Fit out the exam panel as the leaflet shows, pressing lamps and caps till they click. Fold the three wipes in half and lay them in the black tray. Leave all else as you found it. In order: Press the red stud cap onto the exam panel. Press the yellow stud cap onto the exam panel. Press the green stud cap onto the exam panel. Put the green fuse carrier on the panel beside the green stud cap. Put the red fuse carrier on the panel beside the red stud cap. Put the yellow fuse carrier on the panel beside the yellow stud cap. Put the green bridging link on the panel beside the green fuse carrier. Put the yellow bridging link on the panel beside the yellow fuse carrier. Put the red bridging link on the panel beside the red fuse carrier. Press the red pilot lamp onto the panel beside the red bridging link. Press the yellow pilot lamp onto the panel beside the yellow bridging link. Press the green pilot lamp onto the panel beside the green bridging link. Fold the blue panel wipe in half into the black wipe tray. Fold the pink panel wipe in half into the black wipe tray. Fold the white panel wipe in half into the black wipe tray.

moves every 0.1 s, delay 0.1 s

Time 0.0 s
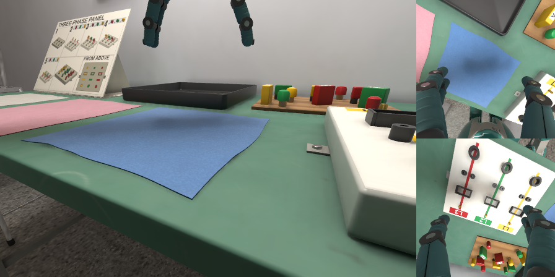C520 R573483284499600500400499504126t500425646i512574647m488574647e626424231 L496487332501600500600499496126t500575645i512426647m488426647e427446308 E502520

hold
E490497
E465489
E432479
E403471
E390467
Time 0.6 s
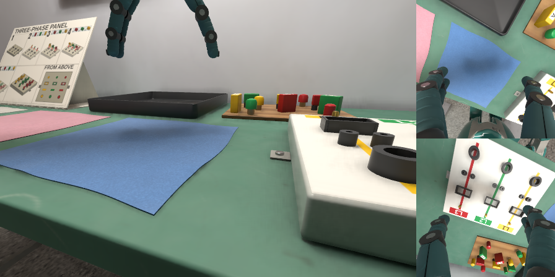C518 R567484293499600500400499492126t500425646i512574647m488574647e626425247 L484488332500600500600500508126t500575645i512426647m488426647e419447300 E489516

E395468
E420476
hold
hold
hold
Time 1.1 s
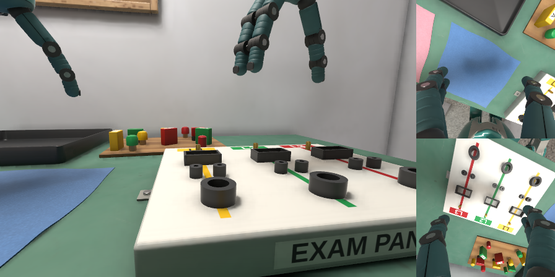C509 R526485318499600500416499446126t500425646i512574647m488574647e599427306 L435489314500600500584500554126t500575645i512426647m488426647e392449254 E466509

hold
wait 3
B500501500
B502505500
B506512500
B509519500
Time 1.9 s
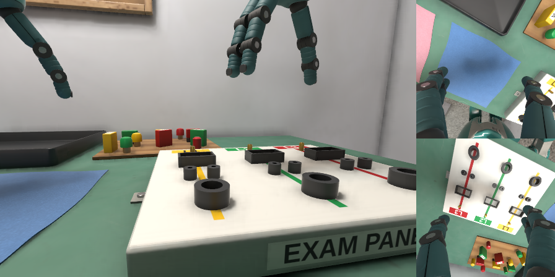C509 R523486319499600500417499444126t500425646i512574647m488574647e595427308 L432489312500600500583500556126t500575645i512426647m488426647e389449251 E466509

B511525500
B513530501
B514533501
B515533500
B515532500
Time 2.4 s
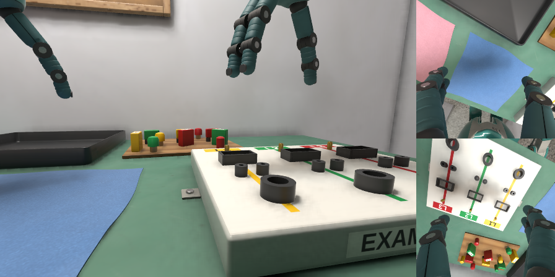C509 R520488316499600500417499444126t500425646i512574647m488574647e592430305 L429492309500600500583500556126t500575645i512426647m488426647e386452249 E466509

B514530501
B512527501
B509521500
B506515500
B503508500
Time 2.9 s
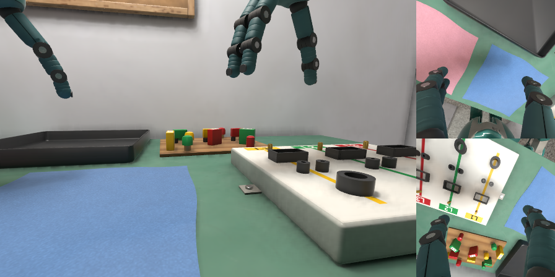C508 R525489320500600500417500444126t500425646i512574647m488574647e599431309 L434494313501600500583499556126t500575645i512426647m488426647e392453253 E466509

B501502498
B500499492
B500499484
B500500475
B500500466
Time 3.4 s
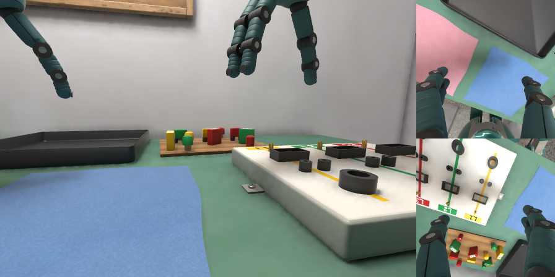C508 R524488324499600500417499445126t500425646i512574647m488574647e599429311 L433492317500600500583500555126t500575645i512426647m488426647e391452259 E466509

B500500458
B500501451
B500501445
B500500438
B500500433
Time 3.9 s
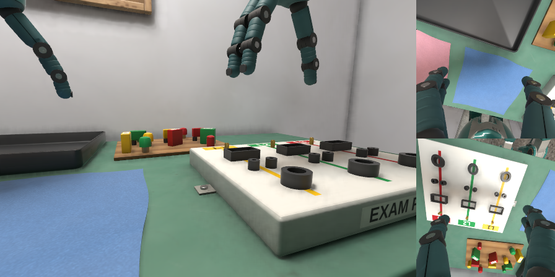C509 R529485320499600500415499448126t500425646i512574647m488574647e606427304 L439490317500600500585500553126t500575645i512426647m488426647e396449262 E466509

B500500428
B500500425
B500500422
B500500420
B500500419
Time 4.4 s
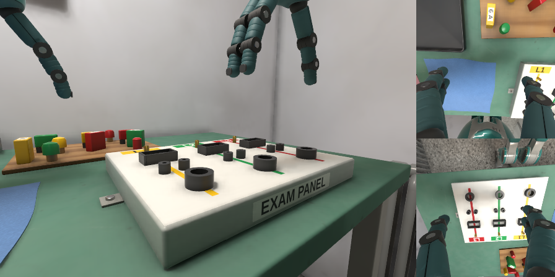C509 R526488318499600500414499450126t500425646i512574647m488574647e603430300 L435492317500600500586500551126t500575645i512426647m488426647e392452263 E466509

B500500419
B500500419
B500500421
B500500425
B500500429
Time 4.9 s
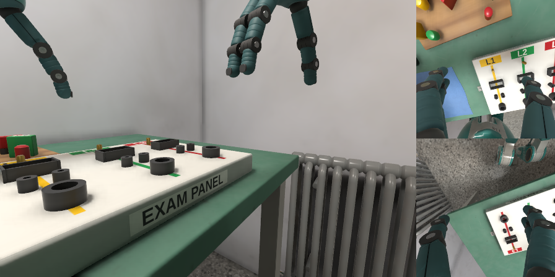C509 R528490318499600500414499450126t500425646i512574647m488574647e604431300 L438494317500600500586500551126t500575645i512426647m488426647e394453263 E466509

B500500433
B500500438
B500500444
B500500451
B500500458
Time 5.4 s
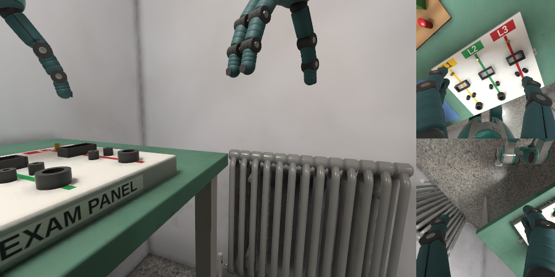C509 R529488318499600500414499448126t500425646i512574647m488574647e604429302 L438492315500600500585500552126t500575645i512426647m488426647e394451259 E466509

B500500466
B500500474
B500500482
B500500491
hold
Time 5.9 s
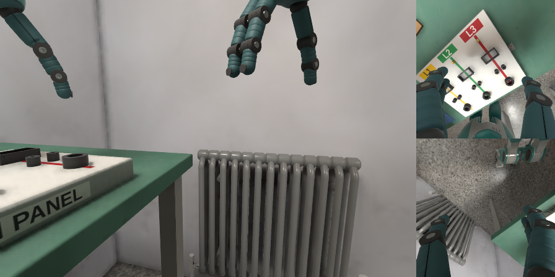C509 R522485320499600500417499445126t500425646i512574647m488574647e596427308 L431489313500600500583500555126t500575645i512426647m488426647e389449254 E466509

hold
E502500
E519501
E549502
E583505
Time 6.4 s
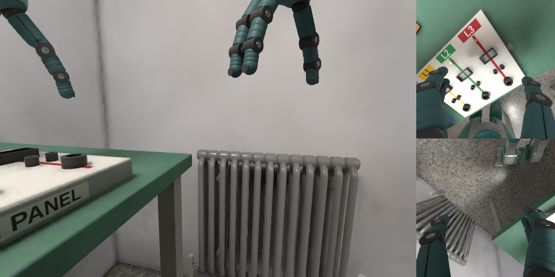C509 R523490319499600500417499444126t500425646i512574647m488574647e597431308 L432494312500600500583500556126t500575645i512426647m488426647e391453252 E468509

E611506
E626508
E625507
E608506
E577505
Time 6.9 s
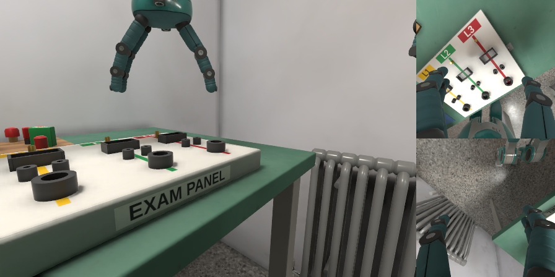C510 R566487298499600500400499491126t500425646i512574647m488574647e626428253 L483491335500600500600500510126t500575645i512426647m488426647e418450302 E503511

hold
hold
hold
hold
hold
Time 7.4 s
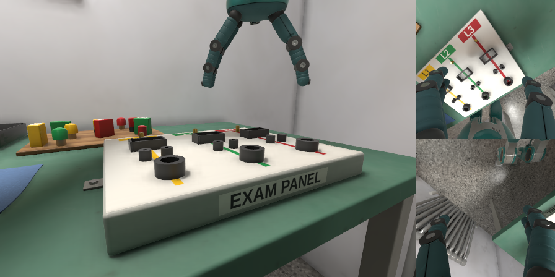C512 R581489269499600500403499526126t500425646i512574647m488574647e622430206 L516493333501600500597500475126t500575645i512426647m488426647e444452324 E514512

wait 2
Lt500492500i500508500m500508500
L498500501t500488500i500512500m500512500
L495500503500499500500t500489500i500511500m500511500
L492501504500497500500t500491500i500511500m500511500
L488502506500496500500t500493500i500511500m500511500
L484502509500495500500t500494500i500511500m500511500
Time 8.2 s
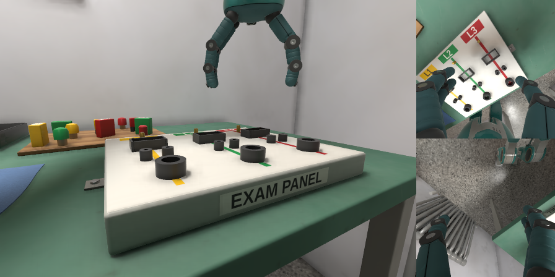C512 R582489269499600500403499526126t500425646i512574647m488574647e622430206 L514493334501600500597500477103t500561646i512441647m488441647e441452325 E514512

L480502511500494500500t500494500i500511500m500511500
L478502512500494501500t500494500i500511500m500511500
L477502512500494501500t500493500i500511500m500511500
L477503512500493500500t500492500i500511500m500511500
L477503513500493500500t500491500i500512500m500512500
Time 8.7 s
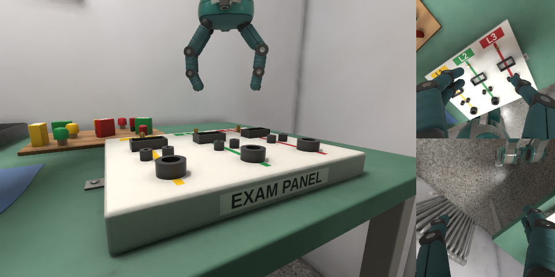C512 R582489269499600500403499526126t500425646i512574647m488574647e622430206 L503494341500600500599500488077t500552646i512457647m488457647e431454324 E514512

L476503513500494500500t500491500i500512500m500512500
L477504512500494500500t500491500i500505500m500505500
L477504512500493500500t500491500i500506500m500506500
L477505513500493501500t500489500
L477505513500494501500t500496500i500501500m500501500
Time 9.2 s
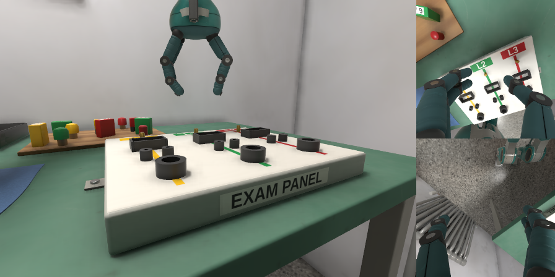C512 R582489269499600500403499526126t500425646i512574647m488574647e622430206 L491496347500600500600500500054t500540646i512468647m488468647e422455323 E514512

L477506512500494500500t500490498i500509498m500509498
L477506512500494500500t500496500i500501500m500501500
L477507512500494500500t500492498i500506499m500506499
L478508512500494500500t500499500i500497500m500497500
L478508512500494500500i500498500m500498500
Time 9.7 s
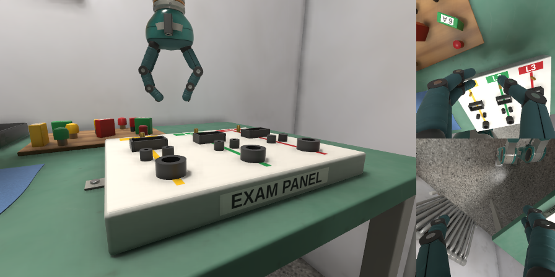C512 R582489269499600500403499526126t500425646i512574647m488574647e622430206 L477500355500600500599500513036t500528645i512475646m488475646e412457320 E514512

L478507512500494500500
L478508512500494500500e489499495
L478508512500494500500
L481507511501495500500
L483506509501496501500
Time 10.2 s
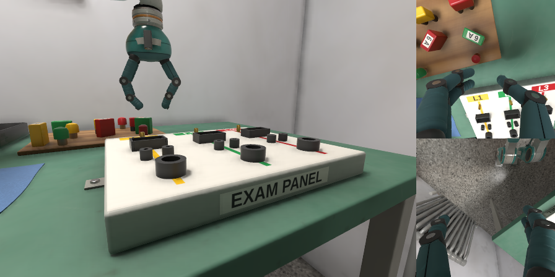C512 R582489269499600500403499526126t500425646i512574647m488574647e622430206 L466504361500600500597500524039t500529645i512473646m488473646e406458317 E514512

L487504507500497501500
L491503505500497500500
L495502503
L498501501
hold
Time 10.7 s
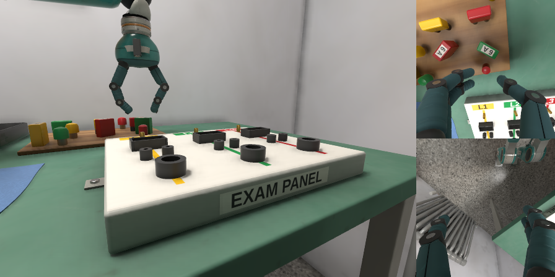C512 R582489269499600500403499526126t500425646i512574647m488574647e622430206 L460506364500600500596500529039t500529645i512473646m488473646e404458317 E514512

hold
hold
hold
L501500500
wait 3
L501502500
L501505500
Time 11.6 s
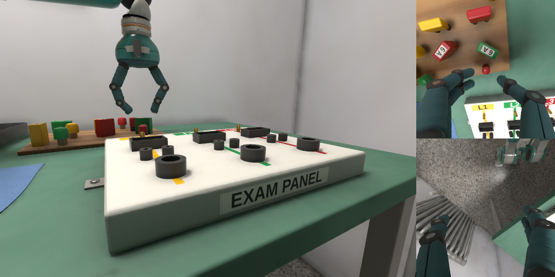C512 R582489269499600500403499526126t500425646i512574647m488574647e622430206 L461506364500600500596500529039t500529645i512473646m488473646e404459317 E514512

L500510500
L500514500
L501515500
L501515500
L501514500
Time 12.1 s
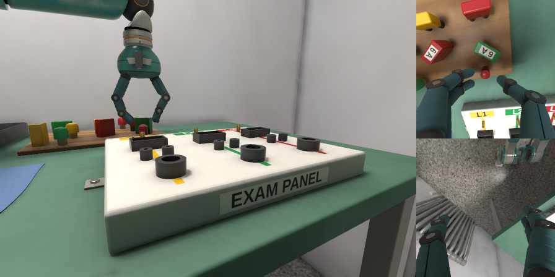C512 R582489269499600500403499526126t500425646i512574647m488574647e622430206 L461512365500600500596500529039t500529645i512473646m488473646e404461317 E514512

L501514500
L501511500
L501506500
L500503500
L500501500
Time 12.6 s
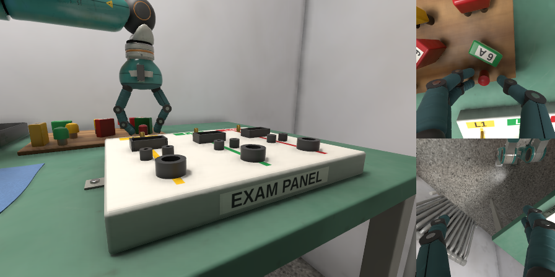C512 R582489269499600500403499526126t500425646i512574647m488574647e622430206 L461518365500600500596500528039t500529645i512473646m488473646e404463317 E514512

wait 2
Lt500496500i500504500m500504500
hold
L500500500499500500500t500496500i500504500m500504500
Lt500496500i500504500m500504500
Lt500496500i500504500m500504500
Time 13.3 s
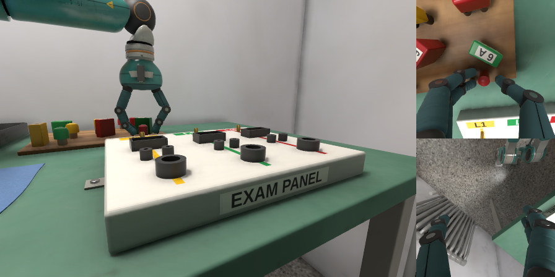C512 R582489269499600500403499526126t500425646i512574647m488574647e622430206 L461518365500600499596500529030t500524645i512477646m488477646e404464317 E514512

Lt500496500i500504500m500504500
Lt500496500i500504500m500504500
Lt500496500i500504500m500504500
Lt500496500i500504500m500504500
Lt500496500i500504500m500504500
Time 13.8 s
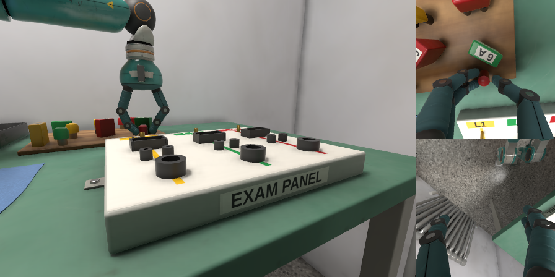C512 R582489269499600500403499526126t500425646i512574647m488574647e622430206 L461518365500600499596500529020t500519645i512482646m488482646e404464317 E514512

Lt500496500i500504500m500504500
Lt500496500i500504500m500504500
Lt500501500i500499500m500504500
Li500499500m500504500
Lt500494498i500505499m500504499
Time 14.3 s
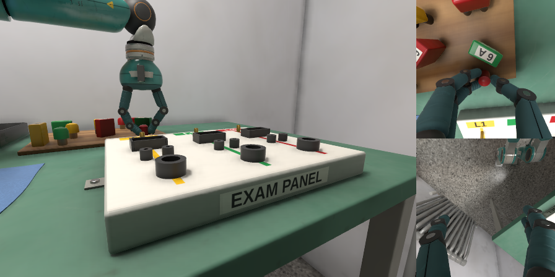C512 R582489269499600500403499526126t500425646i512574647m488574647e622430206 L461518365500600499596500529014t500517645i512484647m488487647e404464317 E514512

Lt500480491i500516494m500512494
Lt500477489i500518493m500514493
Lt500477488i500518492m500516492
Lt500476488i500520491m500517492
Lm500518492
Lt500476487i500521490m500519491
Li500522490
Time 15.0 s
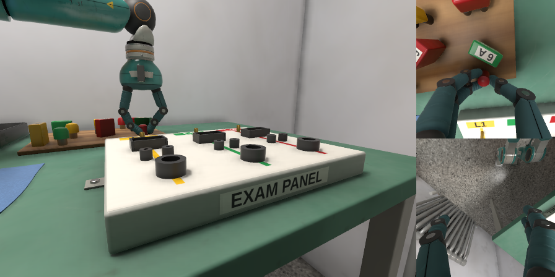C512 R582489269499600500403499526126t500425646i512574647m488574647e622430206 L461518365500600499596500529008t500513644i512486646m488489646e404464317 E514512

Lt500475486i500522489
L500499500t500474485i500523489m500520490
L500497500m500521490
L500491500t500473484i500524488m500521489
L500484500i500525488m500522489
L501476500501500499500t500472483i500525487
L504468499i500526487m500523489
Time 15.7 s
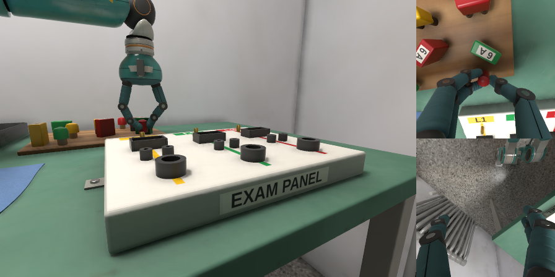C512 R582489269499600500403499526126t500425646i512574647m488574647e622430206 L462513364500600500596500528008t500512644i512486646m488489645e404461317 E514512

L512470496t500471482m500523488
L526480494i500527486m500524488
L534490492t500470482
L538497491t500470481i500528485m500524487e524495509
L538499490m500525487
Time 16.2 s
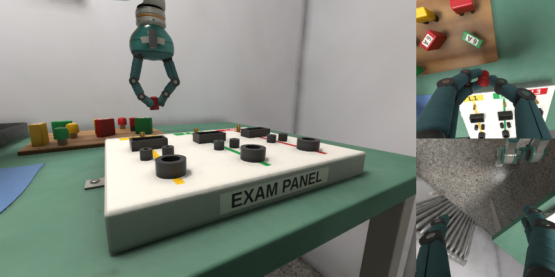C512 R582489269499600500403499526126t500425646i512574647m488574647e622430206 L473502361501600500596499529007t500512644i512486646m488489645e413457321 E514512

L538500490
L538501490
L538500491
L538499491
L539500490
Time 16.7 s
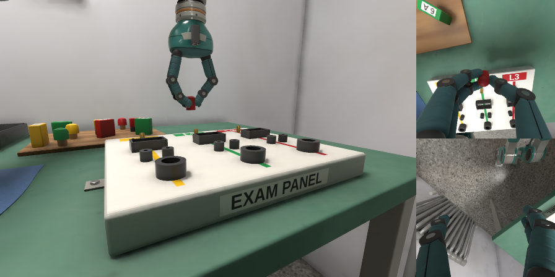C512 R582489269500600500403499526126t500425646i512574647m488574647e622430206 L494502356500600500596500529007t500512644i512486646m488489645e429457325 E514512

L538501490
L537501491
L530505493
L519511495
L509512498
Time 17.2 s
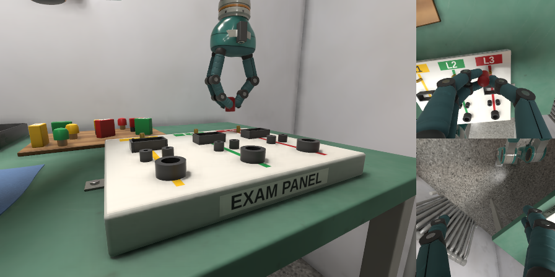C512 R582489269499600500403499526126t500425646i512574647m488574647e622430206 L513504351500600500596500529007t500512644i512486646m488489645e444458326 E514512

L503509499
hold
L500502500
hold
hold
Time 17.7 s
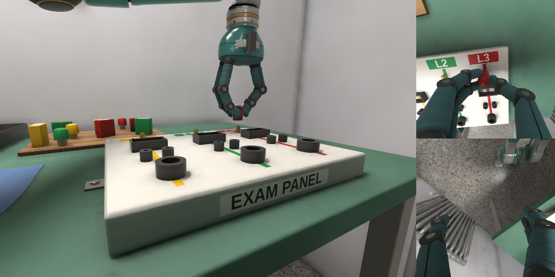C512 R582489269499600500403499526126t500425646i512574647m488574647e622430206 L514507350501600500596499529007t500512644i512486646m488489645e444460326 E514512

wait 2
Lt500470482i500529484
hold
L501502500501500501500
L501503500501500502500
L502503500
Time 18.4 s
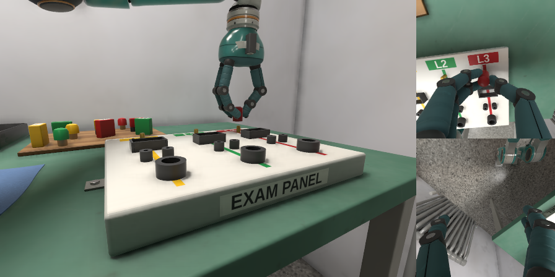C512 R582489269499600500403499526126t500425646i512574647m488574647e622430206 L515508350499600501596501528007t500512644i512487646m488489645e445460326 E514512

L501503500500500501500
L501504500
L500505500
L500504500
L500504500
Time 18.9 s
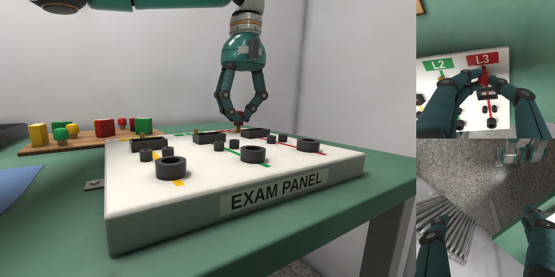C512 R582489269499600500403499526126t500425646i512574647m488574647e622430206 L515510350498600501596501528007t500512644i512487646m488489645e446461326 E514512

L500504500
L500504500
L500504500
L500504500
L500504500
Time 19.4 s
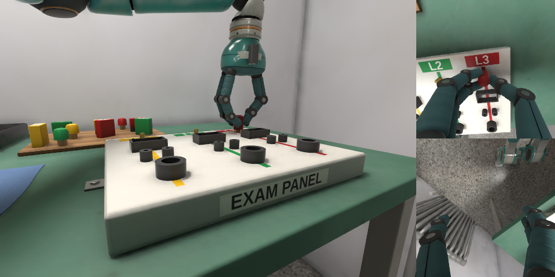C512 R582489269499600500403499526126t500425646i512574647m488574647e622430206 L515512350498600501596501528007t500512644i512487646m488489645e445462326 E514512

L500504500
L500504500
hold
L500502500
hold
hold
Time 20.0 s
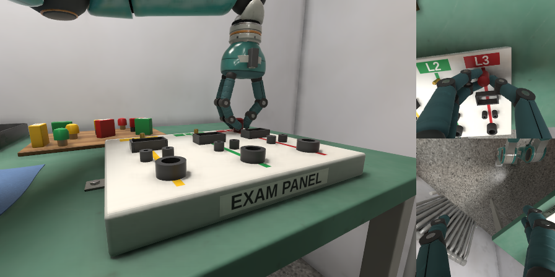C512 R582489269499600500403499526126t500425646i512574647m488574647e622430206 L515513350498600501596501529007t500512644i512487646m488490645e445463326 E514512

L500504500
L500506500
L499509500
L500510500
L500511501
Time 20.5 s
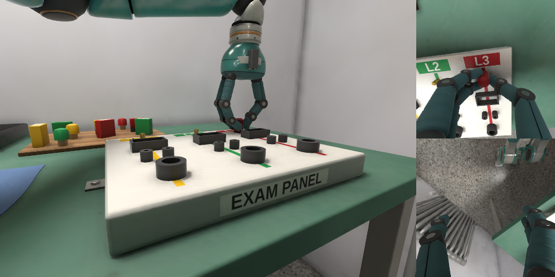C512 R582489269499600500403499526126t500425646i512574647m488574647e622430206 L515514350499600501596501529006t500512644i512487645m488490645e445463326 E514512

L499512501
L499513501t500469480i500526487
hold
hold
L499513501
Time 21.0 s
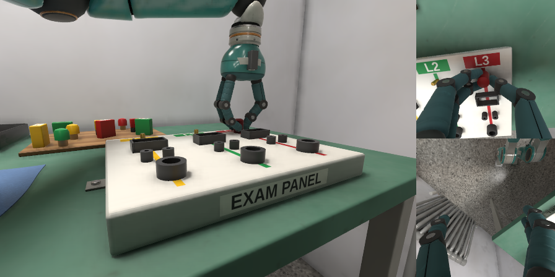C512 R582489269499600500403499526126t500425646i512574647m488574647e622430206 L515514351499600501596501528006t500511643i512487645m488490645e445463327 E514512

hold
hold
L499513501
hold
hold
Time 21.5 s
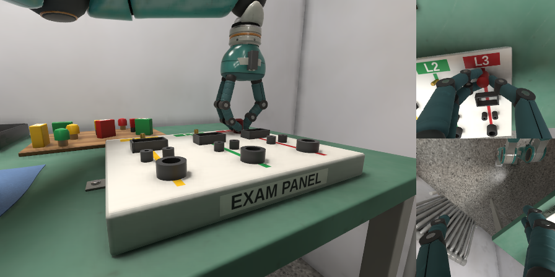C512 R582489269499600500403499526126t500425646i512574647m488574647e622430206 L515514350499600501596501528006t500511643i512487645m488490645e445463327 E514512

L499511501
L499508501
L499506501
L499503501
L500500501
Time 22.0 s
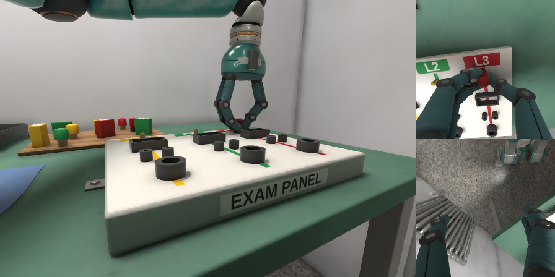C512 R582489269499600500403499526126t500425646i512574647m488574647e622430206 L515514350498600501596501528006t500511643i512487645m488490645e445463326 E514512

L500497501
L500495501
L499494501
L499495501
L500496501
L500497501
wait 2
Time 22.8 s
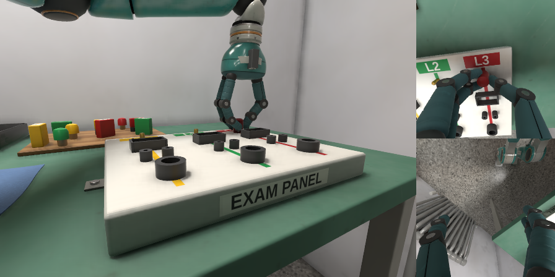C512 R582489269499600500403499526126t500425646i512574647m488574647e622430206 L515514350498600501596502528006t500511643i512486646m488490645e446463326 E514512

L500500500500500500500
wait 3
Lt500481490i500517493m500515493
Lt500497499i500503499m500503499
Lt500501500i500499500m500499500
Lt500502500i500498500m500498500
Lt500503500i500497500m500497500
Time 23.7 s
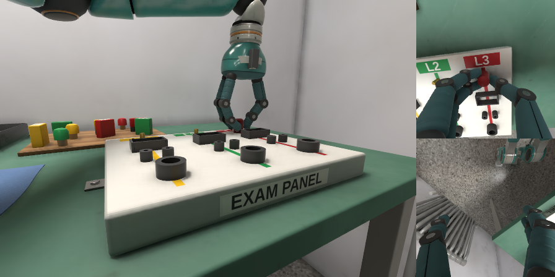C512 R582489269499600500403499526126t500425646i512574647m488574647e622430206 L515513350498600501596502528011t500514644i512484646m488488646e446463326 E514512

Lt500506500i500494500m500492500
Lt500511501i500491500m500487500
Lt500509501m500488500
Li500496500m500493500
Lt500502501m500498501
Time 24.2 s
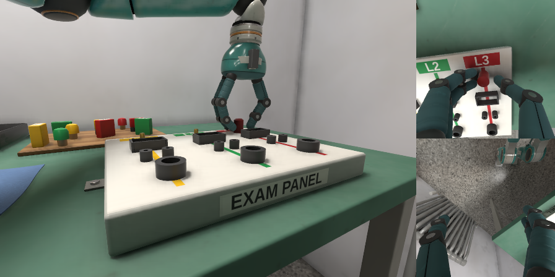C512 R582489269499600500403499526126t500425646i512574647m488574647e622430206 L515514350498600501596502528032t500524645i512475646m488475646e446463326 E514512

hold
hold
hold
Lt500501500
hold
hold
L499500500
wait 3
L500497500
L500493500
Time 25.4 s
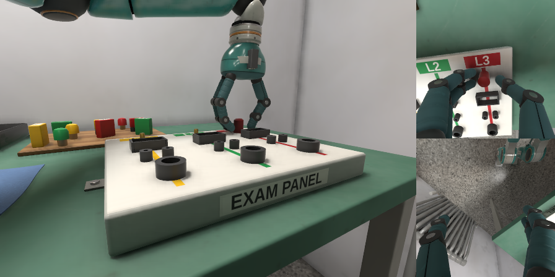C512 R582489269499600500403499526126t500425646i512574647m488574647e622430206 L515513350498600501596502528034t500526645i512475646m488475647e445463326 E514512

L500487500
L499481501500500499500
L495476505
L488474510500502499500
L479481516499508499500
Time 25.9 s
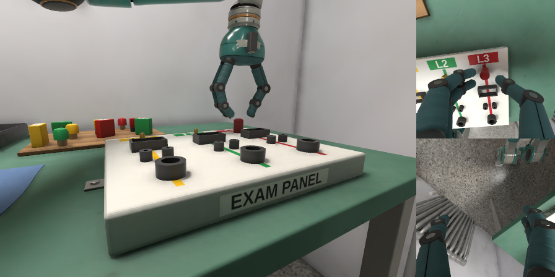C512 R582489269499600500403499526126t500425646i512574647m488574647e622430206 L513504352499600501596501528034t500526645i512475646m488475647e444458326 E514512

L472490521499513499500
L467496525500515500500
L465498526501514500500
L465499526500514500500
L464499527500514501500
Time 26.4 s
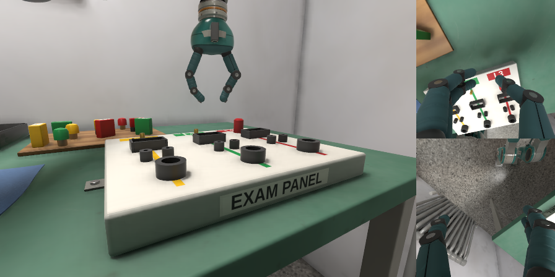C512 R582489269499600500403499526126t500425646i512574647m488574647e622430206 L497499364500600500600500504034t500526645i512475646m488475647e434457325 E514512

L464499527500514501500
L465499527500514500500
L465500526500514500500
L465501526500514500500
L465501527500514500500
